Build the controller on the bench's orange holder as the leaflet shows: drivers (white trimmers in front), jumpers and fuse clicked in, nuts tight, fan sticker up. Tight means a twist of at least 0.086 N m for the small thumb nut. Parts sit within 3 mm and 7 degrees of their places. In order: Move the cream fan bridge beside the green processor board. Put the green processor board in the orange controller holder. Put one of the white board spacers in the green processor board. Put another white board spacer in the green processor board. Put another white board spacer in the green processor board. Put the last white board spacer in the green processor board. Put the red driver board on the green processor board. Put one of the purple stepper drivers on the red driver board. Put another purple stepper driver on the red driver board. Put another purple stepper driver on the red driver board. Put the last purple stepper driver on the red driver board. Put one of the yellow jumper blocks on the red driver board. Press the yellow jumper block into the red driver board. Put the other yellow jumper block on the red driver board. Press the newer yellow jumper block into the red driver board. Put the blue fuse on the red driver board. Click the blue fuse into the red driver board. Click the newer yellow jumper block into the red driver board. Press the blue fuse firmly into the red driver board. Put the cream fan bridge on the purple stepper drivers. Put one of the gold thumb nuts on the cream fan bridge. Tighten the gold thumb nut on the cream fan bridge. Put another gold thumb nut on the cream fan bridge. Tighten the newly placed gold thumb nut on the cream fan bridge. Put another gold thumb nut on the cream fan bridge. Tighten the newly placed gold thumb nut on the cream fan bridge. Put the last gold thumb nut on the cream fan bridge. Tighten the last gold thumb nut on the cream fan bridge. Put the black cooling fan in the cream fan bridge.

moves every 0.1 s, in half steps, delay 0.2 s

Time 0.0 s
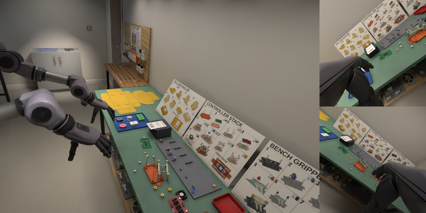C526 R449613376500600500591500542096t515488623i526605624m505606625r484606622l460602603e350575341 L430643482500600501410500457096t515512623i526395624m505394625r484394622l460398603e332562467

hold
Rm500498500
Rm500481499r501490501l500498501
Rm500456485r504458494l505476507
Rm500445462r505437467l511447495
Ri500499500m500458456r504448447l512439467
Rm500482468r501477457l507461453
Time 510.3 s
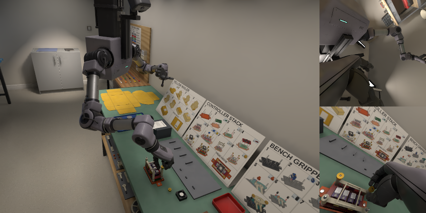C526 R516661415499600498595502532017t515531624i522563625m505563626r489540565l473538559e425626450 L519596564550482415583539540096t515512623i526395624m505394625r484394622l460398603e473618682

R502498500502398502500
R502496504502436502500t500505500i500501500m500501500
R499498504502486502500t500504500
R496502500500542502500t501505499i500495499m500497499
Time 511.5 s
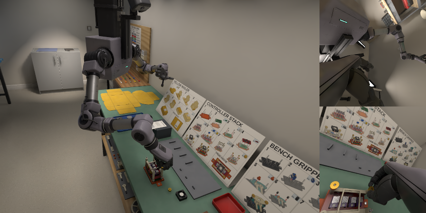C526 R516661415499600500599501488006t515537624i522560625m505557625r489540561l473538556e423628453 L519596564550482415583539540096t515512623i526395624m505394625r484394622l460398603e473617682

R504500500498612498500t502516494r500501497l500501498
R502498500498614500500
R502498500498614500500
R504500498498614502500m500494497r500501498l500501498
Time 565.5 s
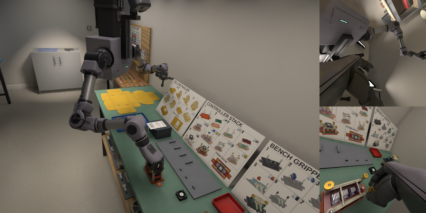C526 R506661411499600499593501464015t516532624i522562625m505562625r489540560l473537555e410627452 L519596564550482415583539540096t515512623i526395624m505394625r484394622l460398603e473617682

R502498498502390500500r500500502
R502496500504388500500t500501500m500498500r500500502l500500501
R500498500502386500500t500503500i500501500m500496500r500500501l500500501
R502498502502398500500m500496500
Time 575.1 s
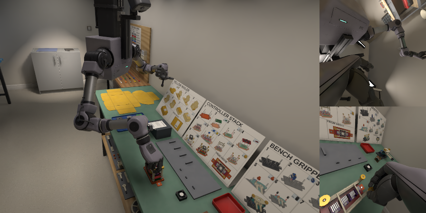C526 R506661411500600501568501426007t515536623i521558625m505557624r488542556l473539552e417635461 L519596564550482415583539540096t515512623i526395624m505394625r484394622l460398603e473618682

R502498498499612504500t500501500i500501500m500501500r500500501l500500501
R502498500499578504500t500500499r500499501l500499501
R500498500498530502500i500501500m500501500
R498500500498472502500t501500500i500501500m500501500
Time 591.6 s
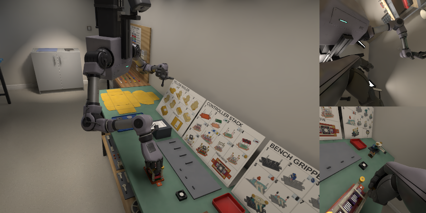C526 R507661412501600501552500415001t518542622i521553622m505562625r488542556l472540551e423638466 L519596564550482415583539540096t515512623i526395624m505394625r484394622l460398603e472618682

hold
Rt498512495i499490496
Rt497507497i499492497m500490495r500499502l500500501
Rt495493502i500498499m500497498r500499505l500499504
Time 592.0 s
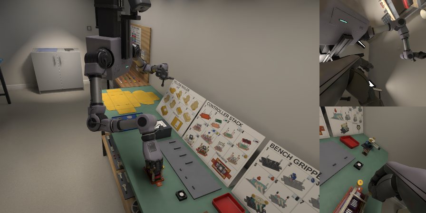C526 R508661411501600500543500410000t521552618i522559624m505559625r488543555l472540551e426639468 L519596564550482415583539540096t515512623i526395624m505394625r484394622l460398603e473618682

Rt494480505i500504501m500505500r500496507l501497506
Rt494476506i500505501m500506500r500499506l500499505
Rt492474506m500507501r500499506l500499505
Rt491477504m500503500
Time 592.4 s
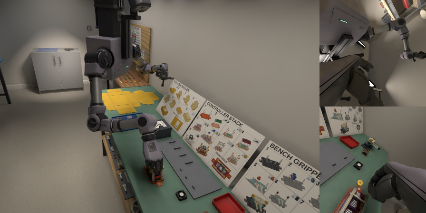C526 R508660411501600500542499409000t521547620i522562625m505561625r489540561l473538555e426639468 L519596564550482415583539540096t515512623i526395624m505394625r484394622l460398603e473618682

Rt495488501m500501500
Rt500501500
Rt502506500
hold
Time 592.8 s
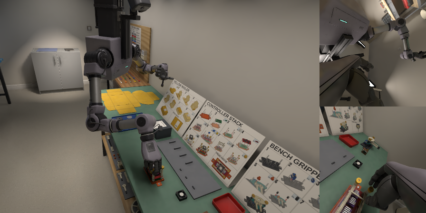C526 R506661411500600500542500409029t513522625i522565626m505566625r489540566l473538559e426639468 L519596564550482415583539540096t515512623i526395624m505394625r484394622l460398603e473618682

hold
hold
R500490500t501500500i500501500m500501500
R500478498
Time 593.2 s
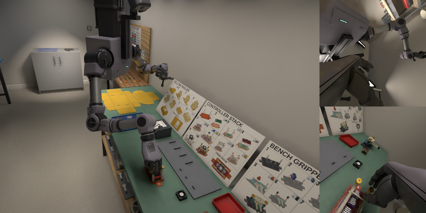C526 R506661411500600500542500409023t515528625i522565626m505566625r489540566l473538559e426639468 L519596564550482415583539540096t515512623i526395624m505394625r484394622l460398603e473618682

R501466492i500501500
R504462481500498500500
R507472459500494500500
R508492435500492502500
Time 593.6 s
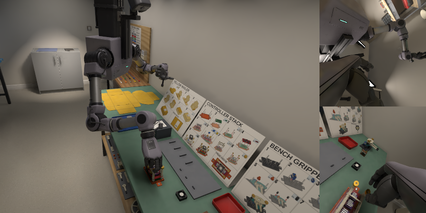C526 R507656410500600500542500409024t515528625i522566626m505567625r489540566l473538559e426638466 L519596564550482415583539540096t515512623i526395624m505394625r484394622l460398603e473618682

R511512410500490500500
R516530397500490500500
R515550391500488500500
R515564391498488498500
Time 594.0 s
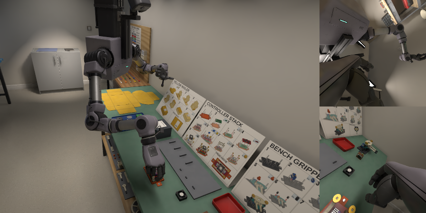C526 R509655394500600500548501412024t515528625i522566626m505567625r489540566l473538559e429632458 L519596564550482415583539540096t515512623i526395624m505394625r484394622l460398603e473618682

R514568400498490498500
R512562414498490498500
R511546440
R506528465496496500500
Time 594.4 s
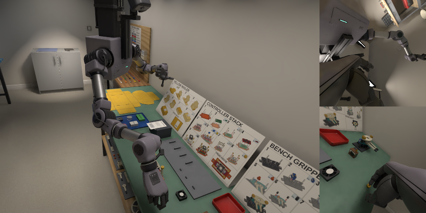C526 R512668372499600501555501417024t515528625i522566626m505567625r489540566l473538559e440623452 L519596564550482415583539540096t515512623i526395624m505394625r484394622l460398603e473618682

R502514484
hold
hold
hold
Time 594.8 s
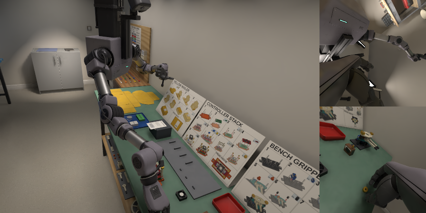C526 R513673365499600500558501418024t515528625i522566626m505567625r489540566l473538559e451616450 L519596564550482415583539540096t515512623i526395624m505394625r484394622l460398603e473618682

R508514503500500498500
R515526504
R515526506
R509518505t500503500i500497500m500499500
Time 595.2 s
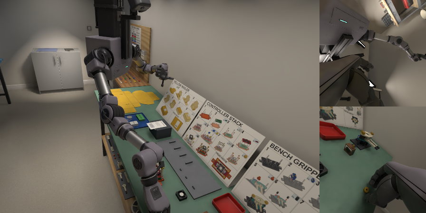C526 R514675366500600500558500418024t515528625i522566626m505567625r489540566l473538559e452616451 L519596564550482415583539540096t515512623i526395624m505394625r484394622l460398603e473618682

R502512502t500506500i499494500m500495500
R500508500t500506499
Rt500506499i499494499m500495500
Rt500505500i499494500m500495500
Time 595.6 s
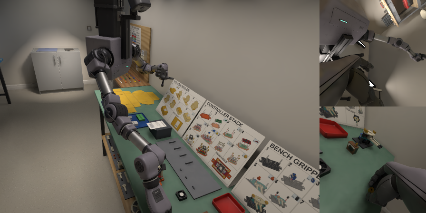C526 R515679366500600500558500418017t515531625i522562626m505564625r489540566l473538559e456614452 L519596564550482415583539540096t515512623i526395624m505394625r484394622l460398603e473618682

Ri499494500m500495500
Rt499500500i500499500m500499500
Rt500505498i500499499m500499499r500500499
Rt501510496i500497498m500497498r500500497l500500498
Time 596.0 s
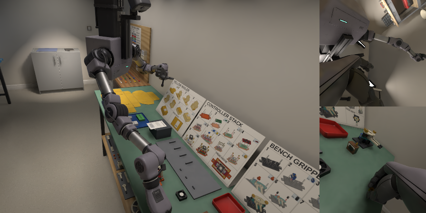C526 R515679366500600500558500418009t515534625i521557626m505560626r489540566l473538559e456614452 L519596564550482415583539540096t515512623i526395624m505394625r484394622l460398603e473618682

R498502500t501512496i500495498m500496498
Rm500495498r500500497l500500497
Ri499493498m500494498r500500497
Rl500500498
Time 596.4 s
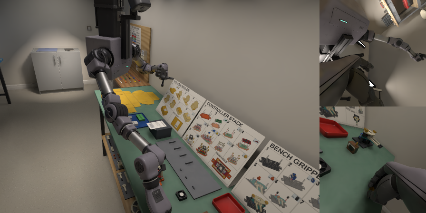C526 R515679366500600500558500418008t515536624i521558625m505560625r489540563l473538557e456614452 L519596564550482415583539540096t515512623i526395624m505394625r484394622l460398603e473618682

Rr500500497l500500498
hold
R498496500i500494498r500501497l500501498
R498486500
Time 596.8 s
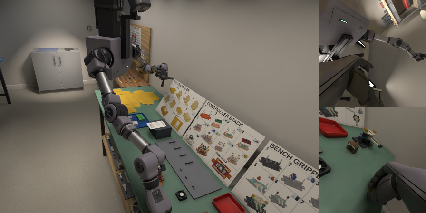C526 R515679366500600500558500418007t515536624i521557625m505559625r489540560l473538555e456614452 L519596564550482415583539540096t515512623i526395624m505394625r484394622l460398603e473618682

R498470502500496500500t502511497r500501498l500501498
R497448510500488500500
R493434523500476500500
R487428540500460500500r500501499l500501499
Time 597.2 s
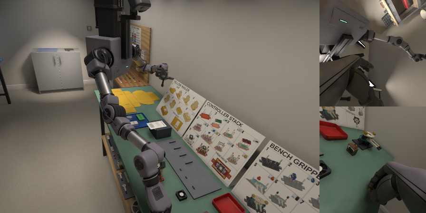C526 R515675367500600500560500420007t515536624i521557625m505559625r488541557l473539553e453615451 L519596564550482415583539540096t515512623i526395624m505394625r484394622l460398603e473618682

R484430552502448500500
R481440561502440500500
R482456565502434500500
R480474567502432500500
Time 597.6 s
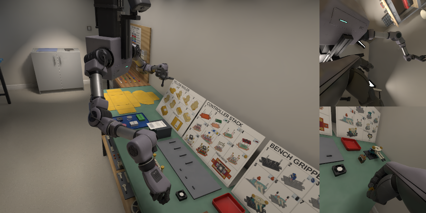C526 R512660376500600499581499442007t516536624i521557625m505559625r488542556l472540552e437620448 L519596564550482415583539540096t515512623i526395624m505394625r484394622l460398603e473617682

R480488567504432500500
R482496567504432500500
R482498567502432500500
R482500565502434500500
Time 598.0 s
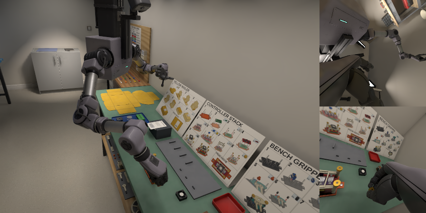C526 R508655390500600499599500488007t516536624i521557626m505559625r488542556l472540552e422617443 L519596564550482415583539540096t515512623i526395624m505394625r484394622l460398603e473617682

R480500567502434500500
R480500567502432500500
R480500565502432500500
R482498565502434500500
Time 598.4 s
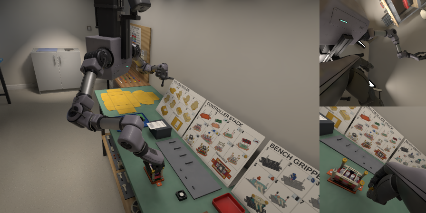C526 R504655405500600499593500536007t516536624i521557625m505559625r488542556l472540552e416614440 L519596564550482415583539540096t515512623i526395624m505394625r484394622l460398603e473618682

R482498567502434502500
R482500565502434502500
R483500562502436500500
R485500556502442500500
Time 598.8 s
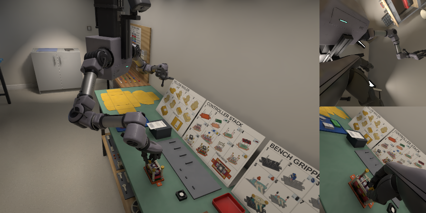C526 R499655419500600499565501576007t516536624i521557625m505559625r488542556l472540552e418615441 L519596564550482415583539540096t515512623i526395624m505394625r484394622l460398603e473618682

R487502546502454502500
R492504531502468502500
R496508517502482502500
R499512508
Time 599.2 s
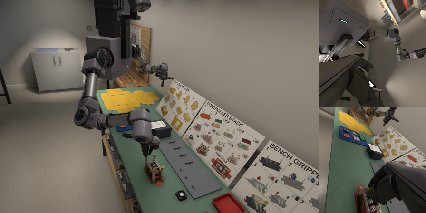C526 R496655430501600500531500595007t516536624i521557625m505559625r488542556l472540552e422619444 L519596564550482415583539540096t515512623i526395624m505394625r484394622l460398603e473618682

R500512502
hold
hold
hold
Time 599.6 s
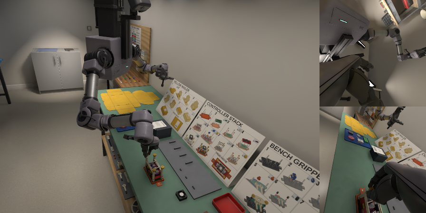C526 R496658432500600500526500597007t516536624i521557625m505559625r488542556l472540552e424621446 L519596564550482415583539540096t515512623i526395624m505394625r484394622l460398603e473618682

Rt500511497r500501500l500501499
hold
R502498500
hold
hold
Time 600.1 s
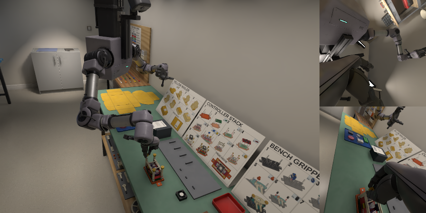C526 R496657432500600500526500597007t515536624i521557625m505559625r488543556l472540551e424621446 L519596564550482415583539540096t515512623i526395624m505394625r484394622l460398603e473618682

hold
R498502500
R496504499500498498500
R498506500
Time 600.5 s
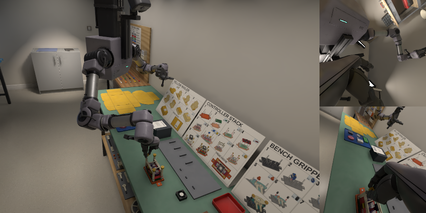C526 R496657432500600500526500596007t515536625i521557625m505559625r488543556l472541551e425621446 L519596564550482415583539540096t515512623i526395624m505394625r484394622l460398603e473618682

R500506500
R500506500
R500506500
R500506500t502511496
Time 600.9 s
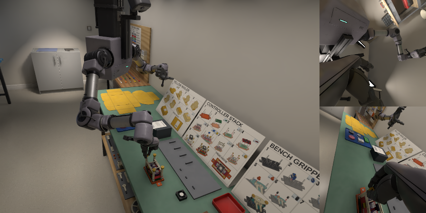C526 R496658431501600500525500597007t515536625i521557625m505559625r488543556l472541551e424621446 L519596564550482415583539540096t515512623i526395624m505394625r484394622l460398603e473618682

R500508500
hold
hold
hold
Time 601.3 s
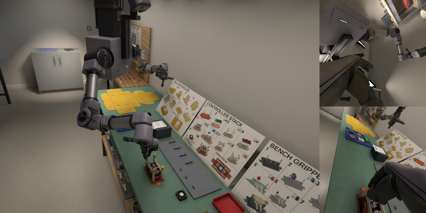C526 R496660431501600500525500597007t515536624i521557625m505559625r488543556l472541551e424622447 L519596564550482415583539540096t515512623i526395624m505394625r484394622l460398603e473618682

R500502500
R500504500
R500504500
R500504500
hold
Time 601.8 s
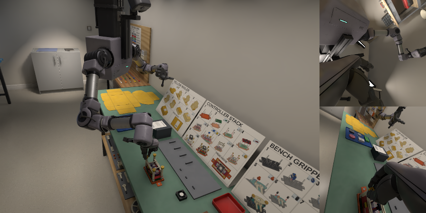C526 R496661431501600500525500597007t515536624i521557625m505559625r488543556l472541551e424622447 L519596564550482415583539540096t515512623i526395624m505394625r484394622l460398603e473618682

hold
R502502502498548500500t502513495i499493497m500494497
R502500502498596502500t502516495i499492497m500493497
R500500500500614500500t501516494i499491496
R502500500502614498500
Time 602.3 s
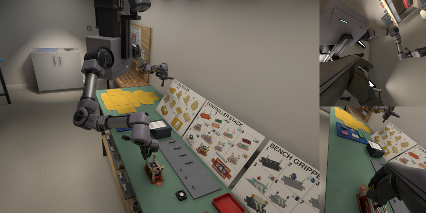C526 R496661431500600499547501588007t516536624i521557625m505558625r488543556l472541551e420621446 L519596564550482415583539540096t515512623i526395624m505394625r484394622l460398603e473618682

R502500500500610496500i499490496
R502500502500602496500
R502500502500606496500
R504500500500612498500
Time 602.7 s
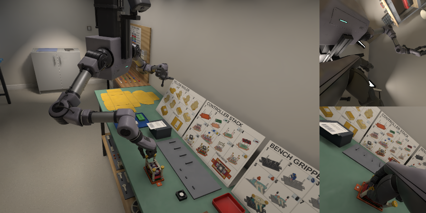C526 R496661432499600499597501526006t516537624i521558625m505558625r488543556l472541551e396612442 L519596564550482415583539540096t515512623i526395624m505394625r484394622l460398603e473617682

R504500500500616498500
R504498498498614498500
R501498496498614500500
R501500496498616500500t501514496i499492498m500495498
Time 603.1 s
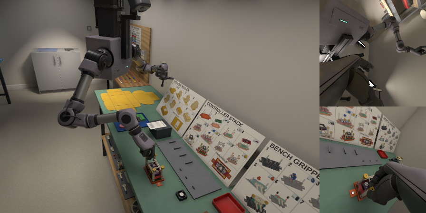C526 R496661432500600501585500447006t515536624i521557625m505558625r488543556l472541551e395629457 L519596564550482415583539540096t515512623i526395624m505394625r484394622l460398603e473618682

R501500496498614502500t500506498i500497499m500498499
R500498498498612502500t500501500i500501500m500501500
R500498498498574502500t500500499
R500500500498524502500i500501500m500501500
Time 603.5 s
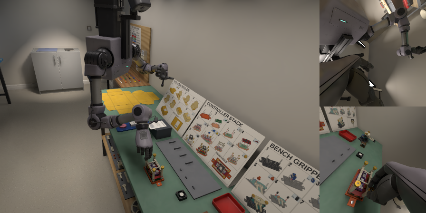C526 R497661432501600501517500401008t515535624i521557625m505558625r488543556l472541551e421647485 L519596564550482415583539540096t515512623i526395624m505394625r484394622l460398603e472618682

R498500498498468502500t501500500i500501500m500501500
R498500500500422502500t501499500i500503500m500502500
R496500499500396500500t501498500m500503500
R496500499498390500500
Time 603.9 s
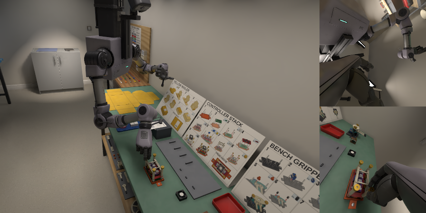C526 R497661432500600500514500401011t515533624i521559625m505560625r488543556l472541551e429647489 L519596564550482415583539540096t515512623i526395624m505394625r484394622l460398603e473618682

R498498500500384500500m500501500
R500498502502384498500
R498498502502386498500t499500500i500501500r500498504l500498504
R498498502504388500500r500497506l501497505
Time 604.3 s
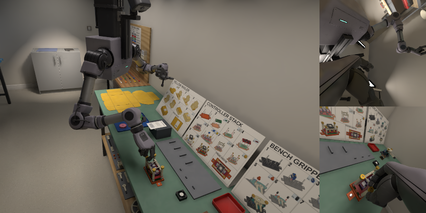C526 R497661432499600499582500443015t516532624i522561625m505562625r488543556l472541551e403639468 L519596564550482415583539540096t515512623i526395624m505394625r484394622l460398603e473617682

R500498500504390500500t499499500i500501500r500497507l501498505
R502496498504396498500r500499505l500499504
R500498498502396500500r500500504l500500503
R500498500502390500500r500500503l500500503
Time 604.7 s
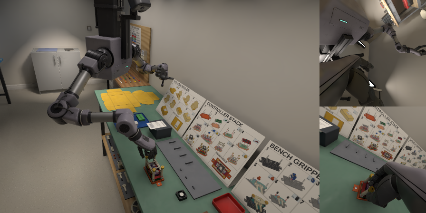C526 R496661432499600499598501521016t515531624i522562625m505562625r489540563l473538556e393613444 L519596564550482415583539540096t515512623i526395624m505394625r484394622l460398603e473617682

R502498500502388500500t500503500m500497500
R502496500502384500500t500504500m500495500
R502496502502414502500
Rt500504500m500501500
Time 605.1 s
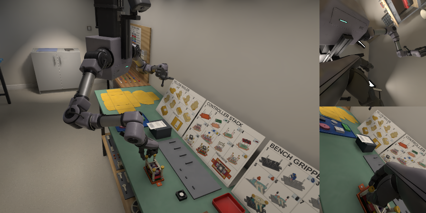C526 R496661431501600499552501585015t515532624i522563625m505561625r489540566l473538559e410618444 L519596564550482415583539540096t515512623i526395624m505394625r484394622l460398603e473618682

R496500502500522502500t500502499i500499499m500499499
R496502500500572502500t501509497i500496499m500496498r500500498l500500498
R496502500500600500500t502514495i499493498m500492497r500500497
R498500502500610498500t502515495i499493498m500492497l500500497
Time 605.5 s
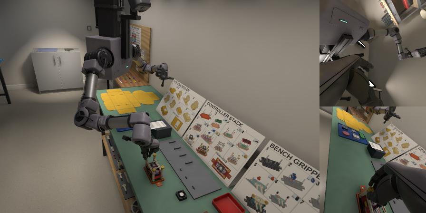C526 R496661431500600499542501591012t515534624i522562625m505559625r489540566l473538559e421621446 L519596564550482415583539540096t515512623i526395624m505394625r484394622l460398603e473618682

R500498504502612498500t502512496r500500497
R502498504502608498500r500500497l500500498
R502500504501606496500m500493497l500500498
R502500504500610496500t501512496r500500497l500500498
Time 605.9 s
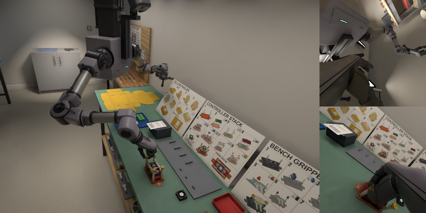C526 R496661431499600499594501533007t515537623i522560624m505558625r489540562l473538556e397612442 L519596564550482415583539540096t515512623i526395624m505394625r484394622l460398603e473617682

R504498501500612498500l500501498
R504498501500614498500
R504498500498614498500r500501498l500501498
R504498498498618500500
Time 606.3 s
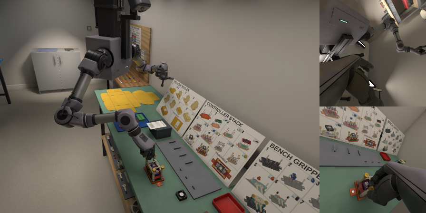C526 R496661432500600501589500455007t515536623i522559624m505557624r489540559l473538554e394626454 L519596564550482415583539540096t515512623i526395624m505394625r484394622l460398603e473618682

R504498498498616502500t501507498i500497500m500497499r500500499
R504498498498614502500t500501500i500501500m500501500r500499501l500500501
R502498498498592502500t500500499
R502498500t500500499i500502500m500501500
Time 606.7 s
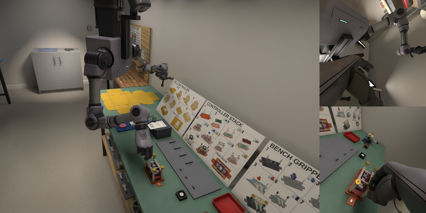C526 R497661432501600501524500403008t514535624i522559625m505557625r488541558l473539552e418646483 L519596564550482415583539540096t515512623i526395624m505394625r484394622l460398603e472618682

R500500500498490502500m500501500
R500500500500438502500t501500500i500502500
R498500498500406500500i500501500
R498500498500392500500i500499499
